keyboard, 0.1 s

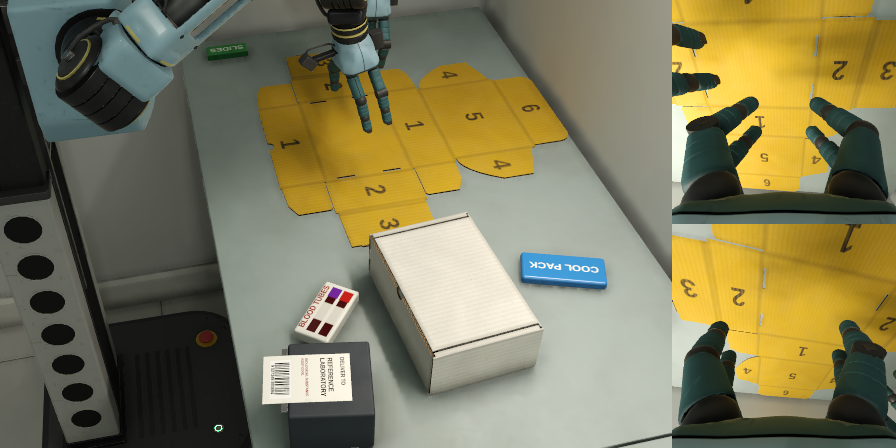R 32 871 1248, 12 99 5, -41 0 91, 112, tips 19 -66 131, 19 66 131, -19 66 131, -19 -66 131. L 47 870 1399, -6 99 -9, -21 8 97, 52, tips 19 34 131, 19 -34 131, -19 -34 131, -19 34 131. Base. Camera 1003, -1 68 73, 100 1 0

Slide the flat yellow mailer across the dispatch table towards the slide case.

B 5 6 0.3
